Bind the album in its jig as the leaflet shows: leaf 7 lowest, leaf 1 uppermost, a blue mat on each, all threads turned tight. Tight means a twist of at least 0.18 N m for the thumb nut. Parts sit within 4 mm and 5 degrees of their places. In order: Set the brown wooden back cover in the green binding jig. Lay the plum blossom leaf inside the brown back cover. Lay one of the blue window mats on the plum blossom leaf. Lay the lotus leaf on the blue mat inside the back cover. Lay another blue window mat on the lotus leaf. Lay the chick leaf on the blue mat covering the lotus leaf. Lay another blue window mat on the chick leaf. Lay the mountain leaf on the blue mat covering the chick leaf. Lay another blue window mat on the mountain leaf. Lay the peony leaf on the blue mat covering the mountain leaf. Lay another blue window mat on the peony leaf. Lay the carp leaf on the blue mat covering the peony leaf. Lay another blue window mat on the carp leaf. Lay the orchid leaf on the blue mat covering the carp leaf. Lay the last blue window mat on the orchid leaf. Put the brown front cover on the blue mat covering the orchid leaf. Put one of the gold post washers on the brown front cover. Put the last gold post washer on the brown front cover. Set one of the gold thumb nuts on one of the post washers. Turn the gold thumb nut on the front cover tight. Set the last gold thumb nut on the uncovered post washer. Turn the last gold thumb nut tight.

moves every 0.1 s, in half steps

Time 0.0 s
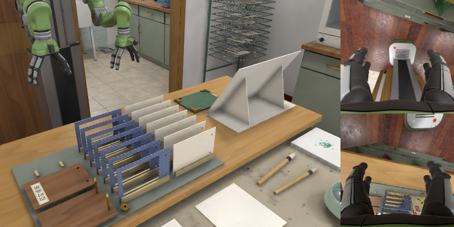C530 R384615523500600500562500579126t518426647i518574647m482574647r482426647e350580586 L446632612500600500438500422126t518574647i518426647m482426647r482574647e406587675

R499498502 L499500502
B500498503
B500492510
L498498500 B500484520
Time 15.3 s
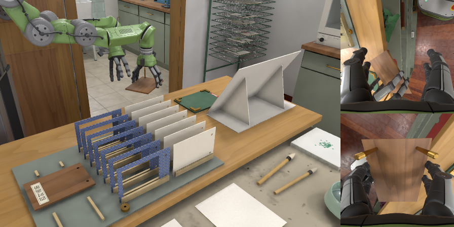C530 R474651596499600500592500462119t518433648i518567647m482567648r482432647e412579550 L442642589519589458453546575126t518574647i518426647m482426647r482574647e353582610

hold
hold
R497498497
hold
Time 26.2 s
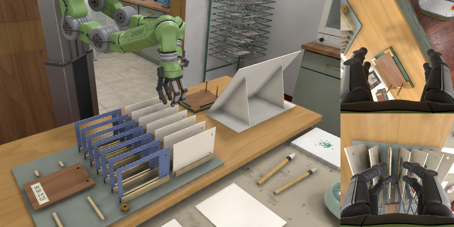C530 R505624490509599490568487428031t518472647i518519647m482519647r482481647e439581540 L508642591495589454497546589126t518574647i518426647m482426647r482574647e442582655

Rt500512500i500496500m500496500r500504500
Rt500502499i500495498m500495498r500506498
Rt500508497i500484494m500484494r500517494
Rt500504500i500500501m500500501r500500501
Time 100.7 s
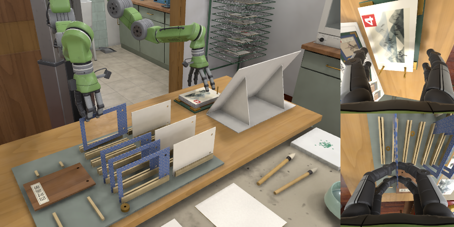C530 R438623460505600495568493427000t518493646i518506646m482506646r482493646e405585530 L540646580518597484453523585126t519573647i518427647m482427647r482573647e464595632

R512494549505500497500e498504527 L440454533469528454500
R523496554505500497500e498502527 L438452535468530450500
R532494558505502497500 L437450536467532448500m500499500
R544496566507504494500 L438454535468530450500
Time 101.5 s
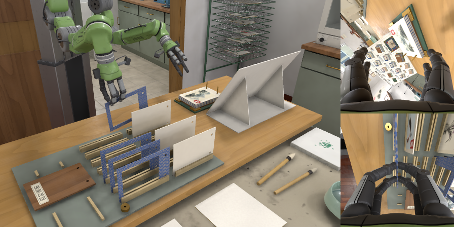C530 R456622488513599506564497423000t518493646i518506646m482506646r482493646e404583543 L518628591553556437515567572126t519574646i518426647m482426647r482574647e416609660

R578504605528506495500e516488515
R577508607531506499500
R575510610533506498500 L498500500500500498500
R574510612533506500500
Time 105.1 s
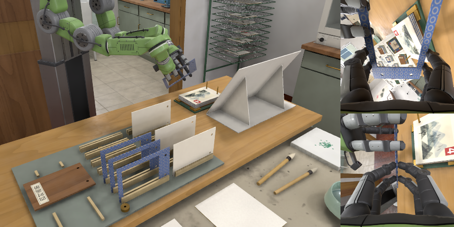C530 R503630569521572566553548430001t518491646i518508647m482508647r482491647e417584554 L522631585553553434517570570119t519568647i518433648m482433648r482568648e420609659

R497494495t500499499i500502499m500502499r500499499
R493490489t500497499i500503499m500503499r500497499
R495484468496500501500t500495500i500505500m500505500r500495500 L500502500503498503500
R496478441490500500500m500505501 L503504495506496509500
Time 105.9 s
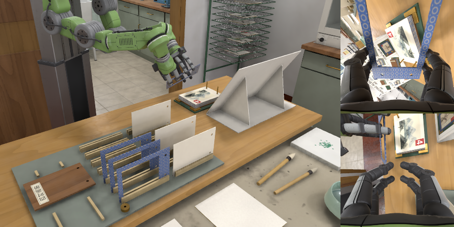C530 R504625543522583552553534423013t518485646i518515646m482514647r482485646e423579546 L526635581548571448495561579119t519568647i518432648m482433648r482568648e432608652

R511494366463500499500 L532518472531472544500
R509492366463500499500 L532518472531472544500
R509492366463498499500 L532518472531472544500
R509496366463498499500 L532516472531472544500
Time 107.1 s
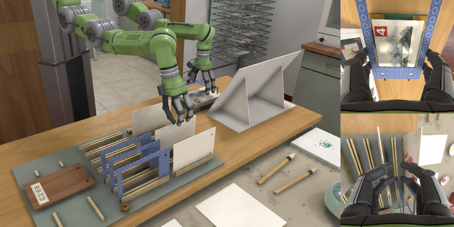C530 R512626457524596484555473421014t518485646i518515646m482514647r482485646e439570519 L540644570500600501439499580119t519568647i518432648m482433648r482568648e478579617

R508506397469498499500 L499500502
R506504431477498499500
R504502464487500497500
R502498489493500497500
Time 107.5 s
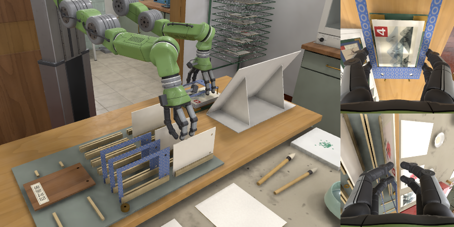C530 R514628440524592470556461427014t518485646i518515646m482514647r482485646e442565513 L540645570500600501439499580119t519568647i518432648m482433648r482568648e478579617

R499496502
hold
R497498505
hold
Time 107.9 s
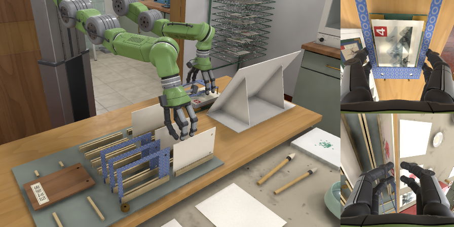C530 R514628439525592468556460427014t518485646i518515646m482514647r482485646e442566513 L540645570500600501439500580119t519568647i518432648m482433648r482568648e478579617

R499500502 L501498504
R499506502498500500500 L508498508
R499512504 L516498517
R499520506 L527500527499500502500
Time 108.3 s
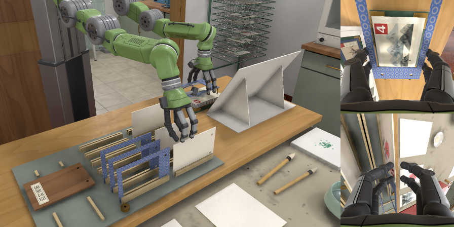C530 R514629439524591468556460427014t518485646i518515646m482514647r482485646e442566513 L542645572500600501439499580119t519568647i518432648m482433648r482568648e479578617

R499522504t500503500i500497500m500497500r500502500 L532500531
R497518505t500505500i500496500m500495500r500504500 L527504527
R499510502i500496500m500495500 L514510517
Rt500505500i500495500m500495500r500504500 L504520507
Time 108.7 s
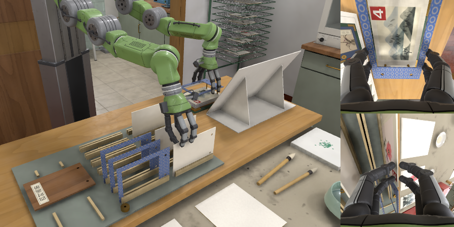C530 R514634439524591468556460428006t518490646i518512646m482511647r482488646e443566513 L547646576498600500439499580119t519568647i518432648m482433648r482568648e483576619

Rt500505500i500495500m500495500r500504500 L499528502
Rt500501500i500495500m500494500r500504500 L497536503
R497496505t500499499i500500499m500499499r500504500 L497536503
R497492505t500503499i500497499m500496498r500502499 L497528503
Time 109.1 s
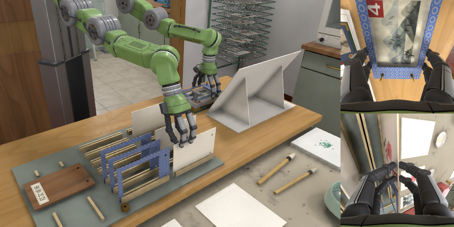C530 R514634439525591468556459428003t518490647i518509647m482508648r482490647e443566513 L547653576499600500439499580119t519568647i518432648m482433648r482568648e484577618

R497484507t500511496i500488495m500487494r500511495 L499516502t500488503i500520504m500519504r500480504
R501466512503498497500t500516493i500479490m500478489r500519490 Lt500496501i500506502m500506502r500494502
R506454523509496494500t500518490i500475486m500474485r500523487 Lt500500501i500499500m500499500r500500501
R516442543519494485500t500518491m500475486e490498502 Lt500501500i500499500m500499500r500500501
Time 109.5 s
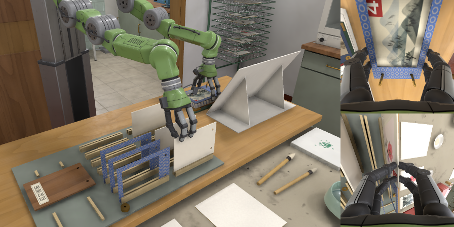C530 R515628441527592471556460427000t518493646i518507646m482506646r482493646e442566513 L547655576499600500439499580122t519570647i518431648m482431647r482570648e485576618

R526436566530490479500t500517491i500477487e488498503 Lt500501500i500498500m500498500r500501500
R530434583539486474500i500479489m500478488e492496500 L497490505t500501500
R530438592541486474500e491490498 L493480506497502497500t500502501m500499501e488518509
R526446591541486474500 L482468510491508488500r500499501
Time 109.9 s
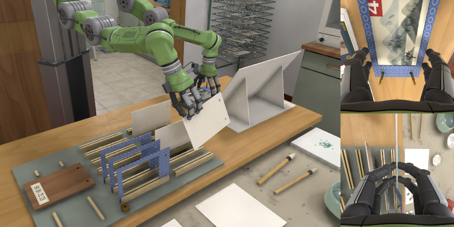C530 R522616457543590495556469423000t518493646i518506646m482505646r482492646e439566514 L548654576500600499440500580126t519572647i518429648m482429647r482571648e483578619

R520454586538486477500 L467460518484514477500t500501500m500499500r500501500
R510462576531488482500 L455454525478520468500t500501499i500498499m500499499
R500470570526492488500 L446456531475524463500m500498499r500502499
R490480572525494492500 L442456534471528457500i500498499r500502499
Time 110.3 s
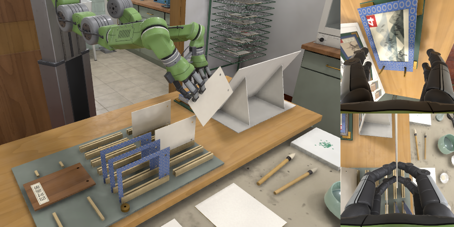C530 R525608473554582518559479422000t518493646i518506646m482505646r482492646e436567516 L540646580519597484453523585126t519573647i518428647m482428647r482572648e463595632

R483488576524494496500 L440454535469530454500r500502499
R478498579521494501500 L437452536466530451500i500499500
R477506584518496506500 L437454538466530451500
R474516590517496510500 L439454537466530451500
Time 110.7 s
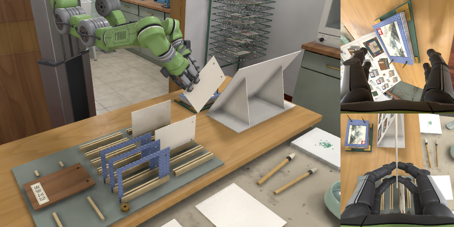C530 R520607489553579532561491421000t518493646i518506646m482505646r482492646e432571522 L528635586543579457485554583126t519574647i518426647m482427647r482574647e436606650

R474520599517498512500 L442456534468530452500
R474524607518498514500 L455464527474524461500
R475528613520498516500 L470474520481516472500
R474534617521498518500 L484486512490508484500
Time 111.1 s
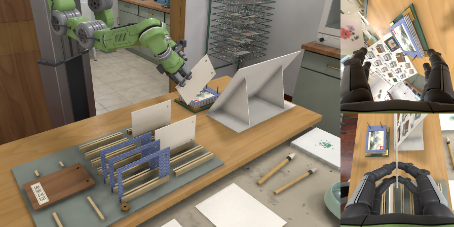C530 R515612511545579542562506422000t518493646i518506646m482505646r482492646e428576532 L519627591553556436515568572126t519574647i518426647m482426647r482574647e416608660

R475536619521500520500
R473536621521500520500
R472536626521500520500
R472538626519500520500e478522546
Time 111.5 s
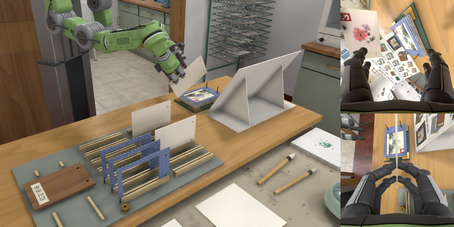C530 R509619536534578552559525424000t518493646i518506646m482505646r482492646e422579543 L518627591554554435518568571126t519574647i518426647m482427647r482574647e414607660

R474538625519500520500t500518491m500479489r500523487e479522542
R477538619521500518500e482520537
R479540612520500516500e485518532
R484534588515500513500e489516523
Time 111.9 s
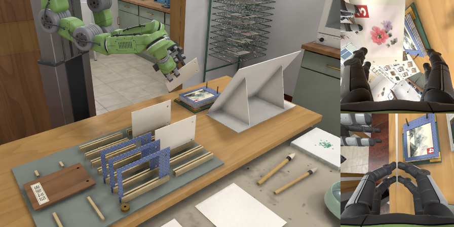C530 R504628561525574562555543428000t518493646i518506646m482505646r482492646e418584552 L518627591554553435518569571126t519574647i518426647m482427647r482574647e414607660

R490522560510500508500
R495510530505500505500
R496504511
hold
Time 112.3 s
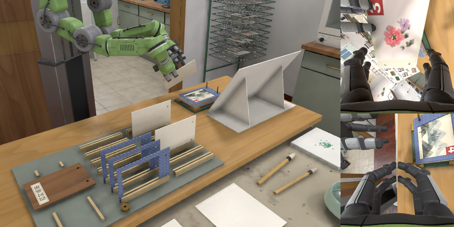C530 R503631569521572566552548430000t518493646i518506646m482505646r482492646e417585554 L518627591554553435518569571126t519574647i518426647m482427647r482574647e414608660

hold
hold
hold
R498500499
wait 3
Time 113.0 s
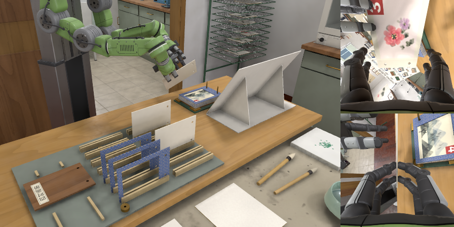C530 R503631569521572566552548430000t518493646i518506646m482505646r482492646e417585554 L518627591554554435518569571126t519574647i518426647m482427647r482574647e414608660

L505510486496502501500
L512522474493504504500
R498498500 L516526472493504504500
L512522474495502503500
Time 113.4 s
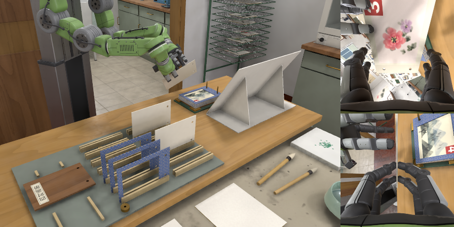C530 R503631569521572566552548430000t518493646i518506646m482505646r482492646e417585554 L521630587551552432518571568126t519574647i518426647m482427647r482574647e418609659

L508514482
L502506491498500500500t500497500i500503500m500502500r500497500
Rt500518490m500480490r500524486 Lt500495500i500505500m500504500r500495500
L498500500m500504500
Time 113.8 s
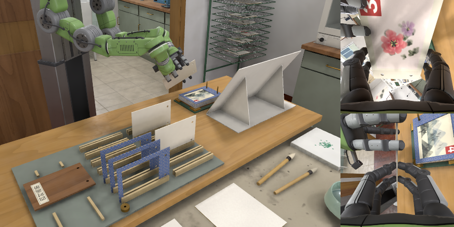C530 R503631569521572566552548430000t518493646i518506646m482506646r482492646e417585554 L522633584551551431517573566125t519571647i518429647m482429647r482571647e420609658

Lt500496500i500504500m500504500r500496500
Lt500498501i500505502m500504502r500495502
Lt500491503i500516504m500515504r500484504
Lt500483504i500527505m500527505r500474505
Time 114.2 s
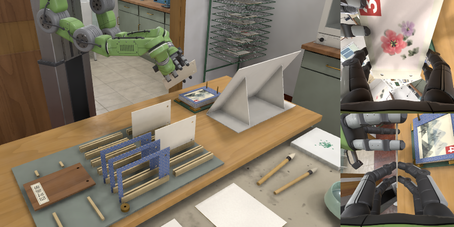C530 R503631569521572566552548430000t519493646i518506646m482506646r482492646e417585554 L522633584551551431517573566120t519568648i518432647m482432648r482568647e420609658

Lt500481503i500530504m500530504r500471504
Rt500514493i500484492m500485493r500518490 Lr500471504
Rt500505498i500494498m500495498r500507497 Lt500482503m500528504
R498498499t500499500i500501500m500501500r500499500
R498496499t500499500i500501500m500501500r500499500
R497494497t500499500i500501500m500501500r500499500
R495492495t500498499i500502499m500502499r500498499
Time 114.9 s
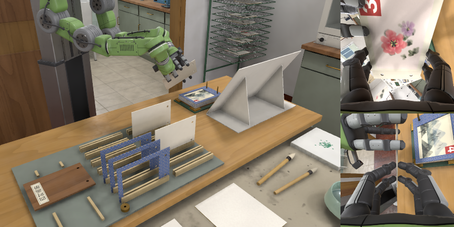C530 R503630568521572566552548430002t519491647i518509646m482508647r482490646e417585554 L522633584551551431517573566119t519568647i518433647m482432648r482567647e420609658

R493488487t500494499i500505499m500506499r500495499 L498498500500500502500
R488482466496500499500i500506500m500506500r500494500 L501500498503498505500
R480480441492498500500i500504501m500505501r500497501 L506502492509494512500
R471482412486498501500i500502501 L515508484518486523500
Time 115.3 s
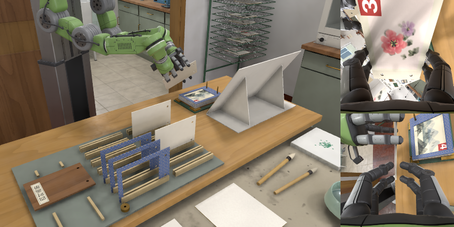C530 R501627561521574564553546429013t518485646i518514646m482513646r482485646e416583552 L523633584549555433513572569119t519568647i518433647m482433648r482567647e422609657

R464488393482498502500 L524512478526480531500
R462492384478496503500m500501500 L529514475530476538500
R461492380476496504500 L530514472532474542500
R461492380476496504500e508490465 L532514472533472544500
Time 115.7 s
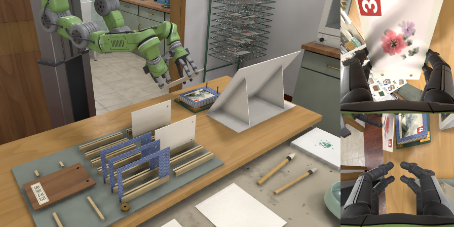C530 R493626538519582553554537424014t518485646i518515647m482515646r482485646e417579546 L528637579541579454484556581119t519568647i518433647m482433648r482567647e439606648

R461492378476496504500 L532514472533472544500
R459494378476496504500 L533516474535472543500
R459494380476496504500 L533516474535472543500
R460494382474496504500 L531514474532474540500
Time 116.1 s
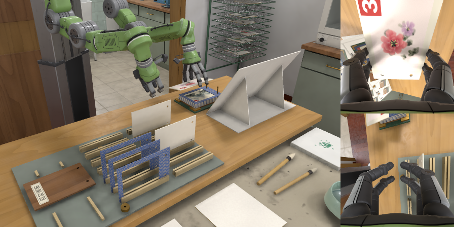C530 R485625512516590540555525420014t518485646i518515647m482515646r482485646e418577538 L535642574520596482454526585119t519568647i518433647m482433648r482567647e461594630

R461494380474498504500 L527514477527476537500
R461498380476498504500 L521510483519482528500
R460500382476496504500 L512504491512490518500
R460500382476496504500 L504500499506496509500
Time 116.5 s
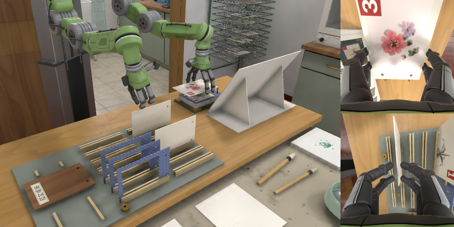C530 R478625486513596525556514419014t518485646i518515647m482515646r482485646e419575529 L540644570501600499440501580119t519568647i518433647m482433648r482567647e477579618

R460500382474498502500e506514449 Le511486493
R460500382474498502500
R460502382474496502500
R462502382476496502500
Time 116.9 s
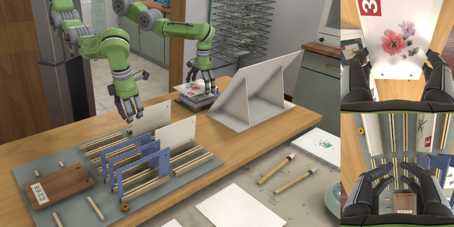C530 R470626460511599509558501419014t518485646i518515647m482515646r482485646e420577518 L540644570499600500440500580119t519568647i518433647m482433648r482567647e478578617

R462504384476498504500
R465504387476498504500
R467502397476496502500
R474500424480498501500
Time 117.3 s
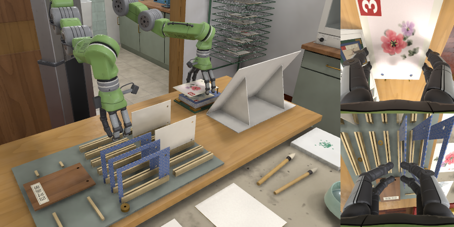C530 R462627436509599495560491420014t518485646i518515647m482515646r482485646e420574507 L540644570499600500440500580119t519568647i518433647m482433648r482567647e478578617

R483498453486498501500
R493498479
hold
hold
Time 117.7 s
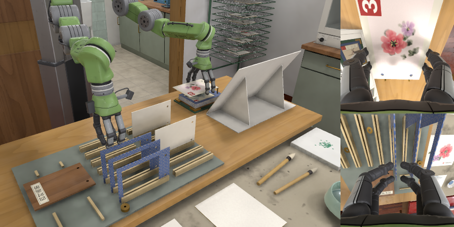C530 R460627429509599490561487422014t518485646i518515647m482515646r482485646e419573504 L540644570499600500440500580119t519568647i518433647m482433648r482567647e478578617

hold
hold
hold
R497496505
R497496507
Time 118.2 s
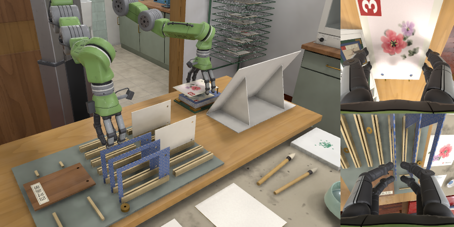C530 R460627429509599489561486422014t518485646i518515647m482515646r482485646e419573505 L540644570499600500440500580119t519568647i518433647m482433648r482567647e478578617

hold
hold
hold
R501504504 L504498509
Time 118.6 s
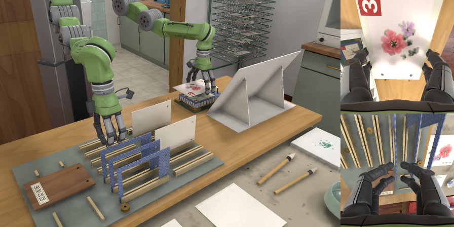C530 R460627429509599489561486422014t518485646i518515647m482515646r482485646e419573505 L540644570499600500440500580119t519568647i518433647m482433648r482567647e478578617

R501512504 L514500517
R501520504 L527500527500498500500
R501526504t500502500i500497500m500498500r500502500 L532502531
R501522506t500504500i500495500m500495500r500504500 L527504528
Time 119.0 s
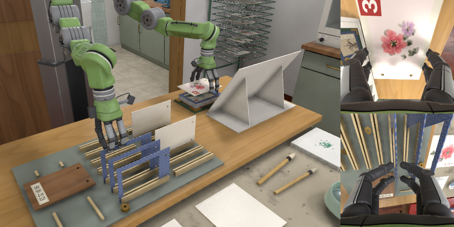C530 R461632429509599490561486422011t518486646i518513647m482514646r482486646e420574505 L545645575499600500439500579119t519568647i518433647m482433648r482567647e481577618

R499512506i500495500r500505500 L517510519
R497504505t500504500i500495500m500495500r500505500 L506516509
Rt500504501i500495500m500495500r500505500 L499524504
Rt500504501i500495500m500495500r500505500 L497532503
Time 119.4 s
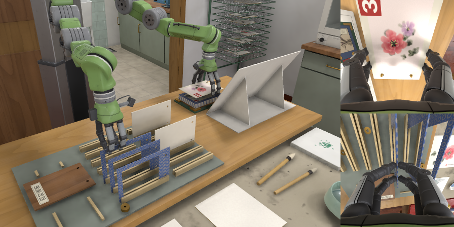C530 R461633430509599489561486422001t519491647i518508647m482509647r482491647e419575505 L547650576499600500439500579119t519568647i518433647m482433648r482567647e483577619

Rt500504500i500499500m500495500r500501500 L499536502500500498500
R499492502t500504498i500493497m500494497r500506497 L497530505
R497486505t500510494i500483491m500485492r500516492 L499516502t500486503i500521504m500521504r500479504
R492472510t500515491i500475486m500477487r500524487 Lt500495501i500507502m500507502r500493502
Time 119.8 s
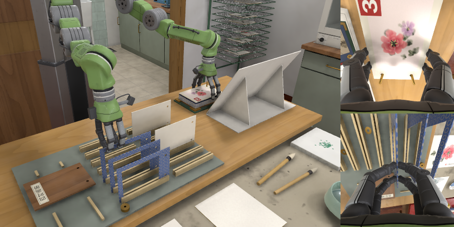C530 R460632430509599489561486422000t518493646i518507646m482507646r482493646e419575505 L548654576500600500439500579120t519568647i518433647m482432648r482568647e483577618

R484464520500498500500t500516492i500475486m500477487r500524487 Lt500501500i500499500m500499500r500500501
R464464539500494502500t500515492e480522527 L495506505t500501500i500499500m500499500r500501500
R444472560503488503500i500476487e471536544 L497502505t500502500i500499500m500499500r500501500
R435480573503486505500i500477487e464536550 L497492503i500499501m500499501r500501501e500502500
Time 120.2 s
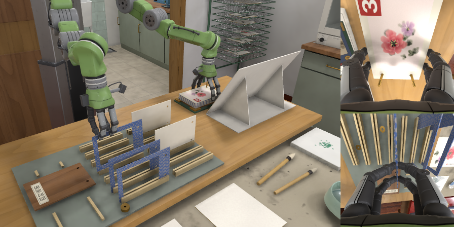C530 R452625438508599490565487425000t518493646i518506646m482506646r482493646e415580512 L547655576500600500439500579125t519571647i518430647m482429647r482570647e484577618

R434486575505486505500e465534551 L493480506497500497500t500502501i500498501r500502501
R441490574505488505500 L482470510493506489500t500502500
R455490568505490503500 L471458517487514478500t500502500i500499500m500499500r500501500
R470494565504494501500 L455458525480520470500r500501499e400590565
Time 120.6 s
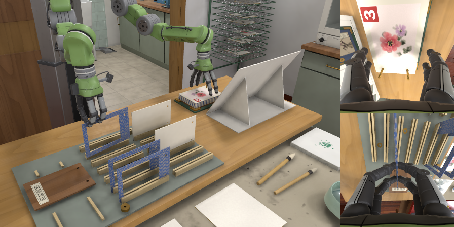C530 R441624453506600493571490430000t518493646i518506646m482506646r482493646e408586523 L544649578510599493445512583126t519573647i518427648m482428648r482572648e475585624

R481494560504494501500 L447454529474524461500i500499499m500498499
R496496561504496499500 L440456533471528456500
R508496562505498497500 L438454535469530454500
R524496564505500495500 L437456536466532453500r500501500
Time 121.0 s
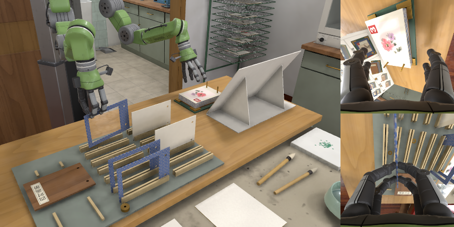C530 R441623465508600495572491432000t518493646i518506646m482506646r482493646e405588532 L532639584536588468471543585126t519574647i518427647m482426647r482573647e449602641

R538496565504502493500 L438454535466532451500
R550498570508506492500 L440456535468532450500
R557496577510508491500 L444458534468530452500
R566496587515508492500 L455466527474524461500
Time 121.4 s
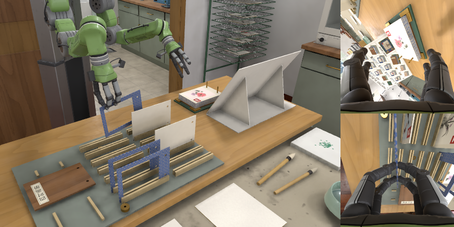C530 R452622480513599500569491428000t518493646i518506646m482506646r482493646e404587540 L520630590552562441507565576126t519574647i518426647m482426647r482574647e423607657

R572498594519508493500 L470476520483514471500
R575500601523508494500 L484486512490508484500
R576502605528508495500e515488519
R575506610530508497500 L499498502498500499500
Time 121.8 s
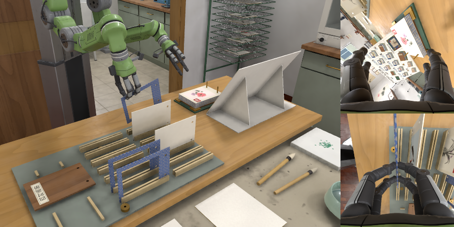C530 R468622502516597515564501424000t518493646i518506646m482506646r482493646e406584545 L518627591554553435518568571126t519574647i518426647m482426647r482574647e414607661

R574508612533508500500
R570510613533508500500 L498500500
R568512613533508500500
R567514616533508500500
